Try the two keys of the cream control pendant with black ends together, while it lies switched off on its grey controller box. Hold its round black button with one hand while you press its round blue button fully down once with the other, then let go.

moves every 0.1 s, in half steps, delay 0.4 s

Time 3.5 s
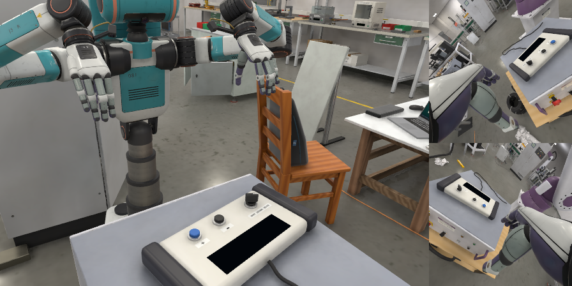C525 R443561419500600500556500417093t515490622i521603619m504605623r487605619l472601598e356550434 L532559465500600500444500583093t515510622i521397619m504395623r487394619l472398598e562541549

hold
Lt507496501i500497499m500499500
Lt534477501i501491496m500490498r500496499
Lt556447489i503477487m500481494r498486493l497496497
Lt550422469i505471479m500466482r497476485l494491493
Lt513415455i504475479m500470481r496471477l491485487
Lt482436463r497479481l492486485
Lt481469481i501497497m501491491r498494494l496495494
Li499505505r499499498l498498497
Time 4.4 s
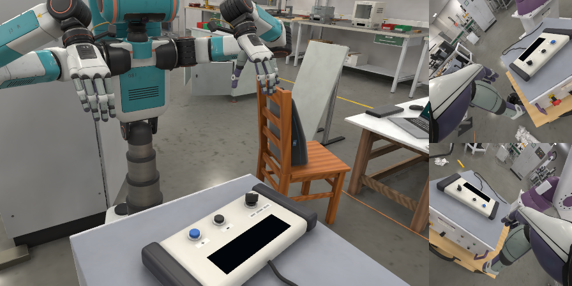C525 R443561419500600500556500417093t515490622i521603619m504605623r487605619l472601598e356550434 L532559465500600500444500583080t563475619i523380611m504380619r486385615l470396597e562541549

Lt497507506i493526521m499513510r500506506l499502502
Lt492521512i491556527m499566523r502545522l500515512
Lt481534510i493573518m501595502r506588508l509557517
Lt470542499i498557505m503587473r508593475l517576495
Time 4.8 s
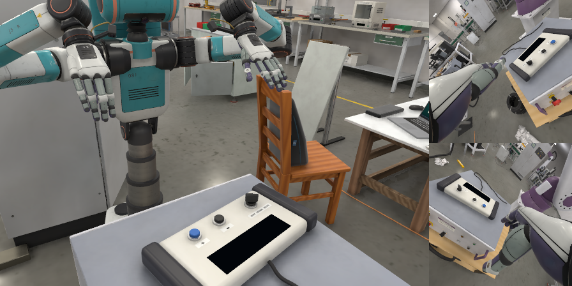C525 R443561419500600500556500417093t515490622i521603619m504605623r487605619l472601598e356550434 L532559465500600500444500583028t562401577i526361594m504355601r483361596l462382584e562541549

Lt473535494i500529498m500547467l516564475
Lt482522494l514528475
Li500503499m501504492r501505491l507507486
Lt498502498r500502494l503502494
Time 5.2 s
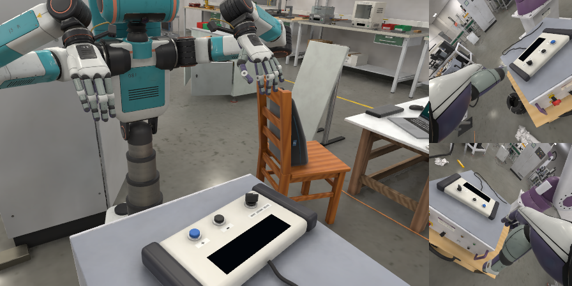C525 R443561419500600500556500417093t515490622i521603619m504605623r487605619l472601598e356550434 L532559465500600500444500583000t549419588i517416623m506416622r485410619l464404599e562541549

Rt507504501i500503499m500501500 Lt498502498i501505499r500501495l502501495
Rt534523501i501509496m500510498r500504498 Ll501500498
Rt556553489i503523487m500522492r498514493l497504497 Ll500500499
Rt550578469i505529479m500531485r497523486l494509493 Ll500500499
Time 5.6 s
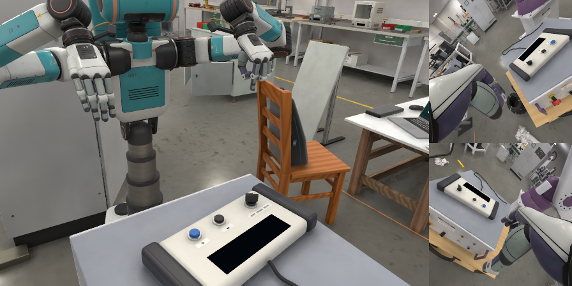C525 R443561419500600500556500417093t515490622i521603619m504605623r487605619l472601598e356550434 L532559465500600500444500583000t523453582i517445621m506463589r491468583l480467576e562541549

Rt514585455i504525479m501533477r496528479l491515487
Rt483564463l492514485
Rt481531482i501503497m500509492l496505494
Rt489508497i499495505m500499501r499505494l498502497
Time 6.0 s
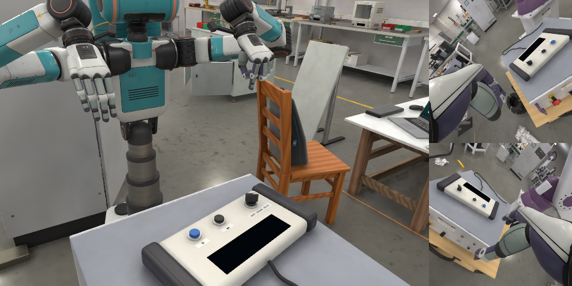C525 R443561419500600500556500417088t551513623i522615614m504616620r487611617l471603598e356550434 L532559465500600500444500583000t521455580i518450619m506463587r491469578l481468572e562541549

Rt496492507i493474521m499483514r499496504l499498502
Rt491478512i491444527m499432522r501456522l501484513
Rt481465509i493427518m501405499r506411510l510443516
Rt469458498i498443505m503415472r508406478l516424495
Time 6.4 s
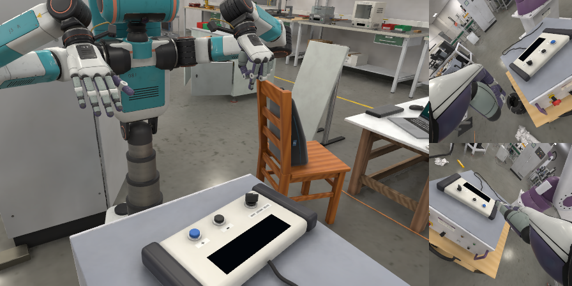C525 R444561419500600500556500417029t563599577i526639594m505648599r483638597l462618584e356550434 L532559465500600500444500583000t521455580i518450619m506463587r491469578l481468571e562541549

Rt473466492i500472498m499455467r506441466l515437475
Rt482479493m499485484l513471471
Rt493492496i500497499m501495492r501495492
Rt497498498r501497493l503498494
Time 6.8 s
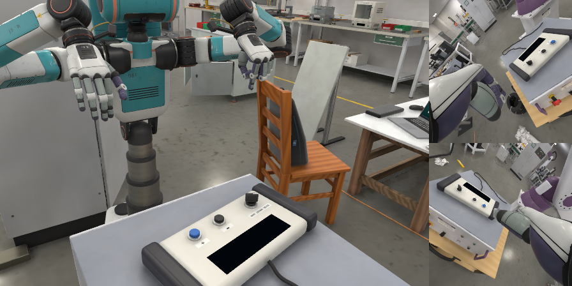C525 R443561419500600500556500417000t549580589i517583623m507582622r485592618l465595600e356550434 L532559465500600500444500583000t521455580i518450619m506463587r491469578l481468571e562541549

R506502497500498500500t498498499i500495498m501498496r501498494l501499498 L498502493
R515506490500496497500t498499499r500499495 L494506480497502500500
R530514476500492494500l500500499 L489514459496504502500
R545520463500486494500 L482522437493506502500
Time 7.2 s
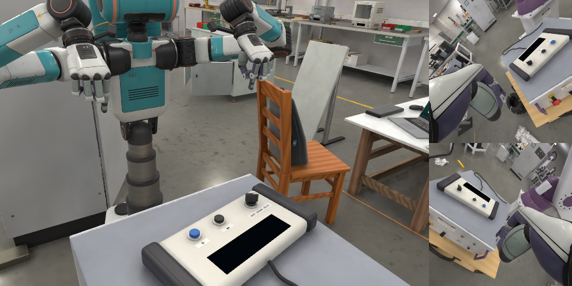C525 R443561419500600500556500417000t523546581i517554620m506537589r491533584l480533573e356550434 L532559465500600500444500583000t521455580i518450619m506463587r491469578l481468571e562541549

R558528453500482492500 L479528420492508500500
R566532447500482489500 L477532410490510502500
R569534447500480489500 L475534406490510502500
R569536447498480490500 L474536405489510500500
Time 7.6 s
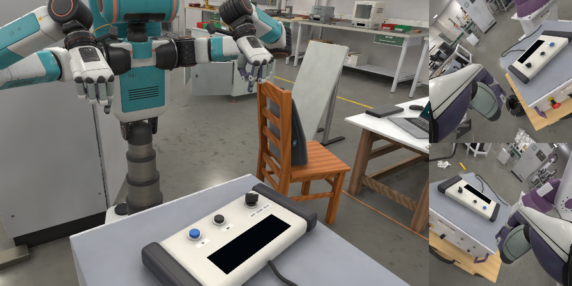C525 R448563416502600500560499420000t522545580i518550619m506536587r491531578l480532571e359552432 L530561459499600498446501584000t521455580i518450619m506464587r491469578l481468571e561543543

R569538444498480490500 L474538405489510500500e475518441
R567538445498480487500 L474540408487508502500
R567542448498480487500e543524489 L475542409487508502500
R567544448498480487500e549522488 L475546409489510503500
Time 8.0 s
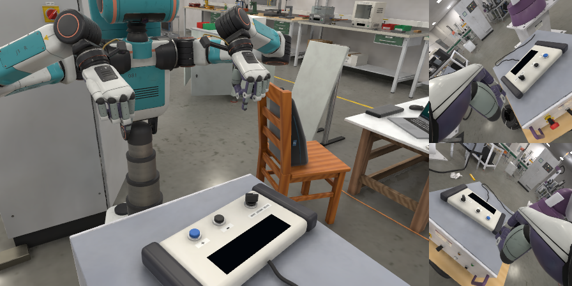C525 R461569406508600501570495428000t522545580i518550619m506536587r491531578l480532571e365556429 L525568441498600493451505587000t521455580i518450619m506464587r491469578l481468571e558547532

R566548447500480489500 L475548409487510502500
R563552450500480489500 L477552413489510500500
R556554454497480489500 L479558420489510500500
R551556460497480489500 L480560427489508500500
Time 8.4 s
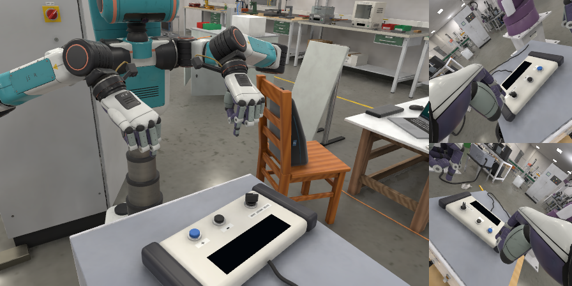C525 R477578394515599503579489440000t522545580i518550619m506536587r491531578l480532571e375562426 L520577420496599485457511589000t521455580i518450619m506464587r491469578l481468571e552552519

R541558467498484490500 L485560443490506502500
R529556478500486492500 L489558459490506502500e480532484
R515544487498490493500 L494548478493506502500
R507530496498494496500 L497532492494504500500
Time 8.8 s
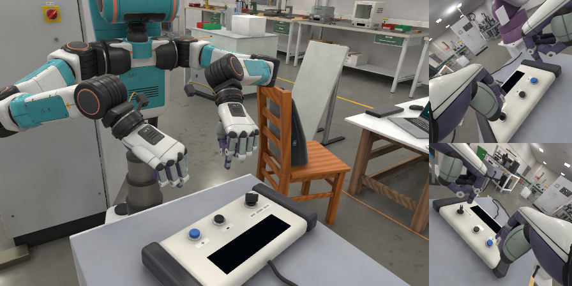C525 R491589383522597505587483453000t522545580i518550619m506536587r491531578l480532571e387568424 L515588401493597479464517592000t521455580i518450619m506464587r491469578l481468571e544559508

R500516500 L501518499
L501506501
hold
hold
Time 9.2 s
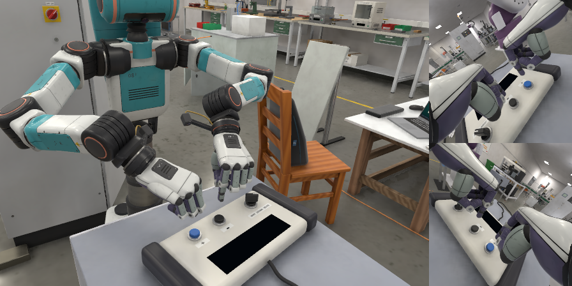C525 R498601377527596508590477463000t522545580i518550619m506536587r491531578l480532571e395575425 L512601391491596474468522592000t521455580i518450619m506464587r491469578l481468571e539566504

hold
hold
hold
hold
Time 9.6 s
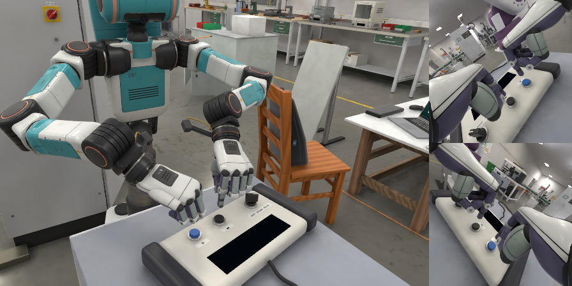C525 R498603377528596508590477464000t522545580i518550619m506536587r491531578l480532571e396576425 L512603391491596472469523592000t521455580i518450619m506464587r491469578l481468571e539568504

hold
L500508500
R500500500 L500520500
R501506499 L500528500
R503510500 L500526497
R501510501 L499524499
R500512500 L499522501
R499514501 L500518503
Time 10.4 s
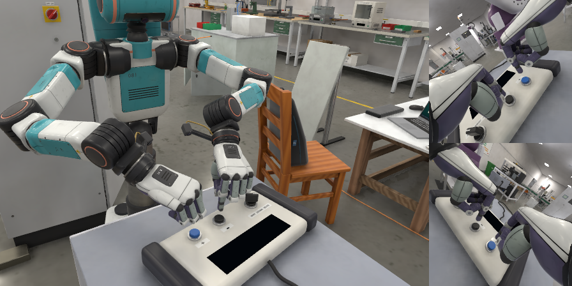C525 R498603377528596508590477464000t522545580i518550619m506536587r491531578l480532571e396576425 L512606391491596473468523592000t521455580i518450619m506464587r491469578l481468571e539570504

R499514501 L501514501
R500516500 L501514501
R501518499
R501518499
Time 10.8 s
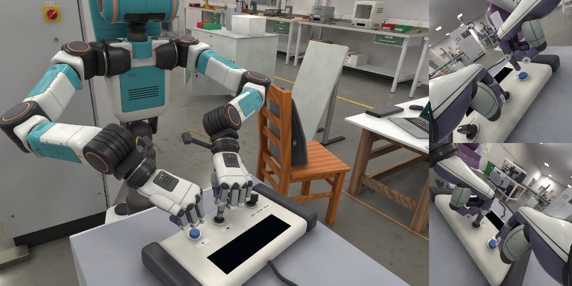C525 R498606377528596508590477464000t522545580i518550619m506536587r491531578l480532571e396577426 L512611390491596472469524592000t521455580i518450619m506464587r491469578l481468571e538573504

R500516500 Li499500500
R500516500
R500516500
Li500501500
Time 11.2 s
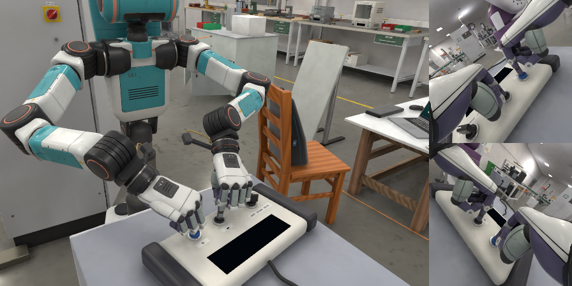C525 R498610377528596508590477464000t522545580i518550619m506536587r491531578l480532571e396579426 L512611390491595471469524592000t521455580i518450619m506464587r491469578l481468571e538573504

R499516501501498501500i499504502
Ri500500501
R500516500i500502501
Ri500500499 Li500502499
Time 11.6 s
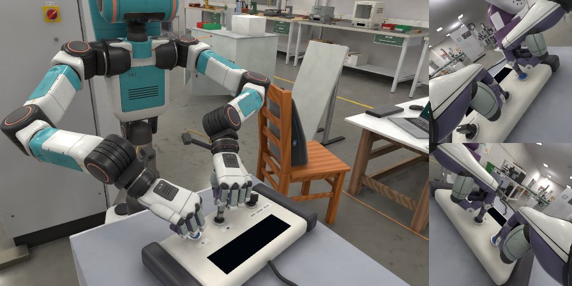C525 R498611377529595507590476464000t522545580i518549619m506536587r491531578l480532571e396580426 L512611390491595471469525592000t521455580i518450619m506464587r491469578l481468571e538573504

R500514500i500501500
R499498501
R497480500
R494454500i499504501e491472492 Li500503499
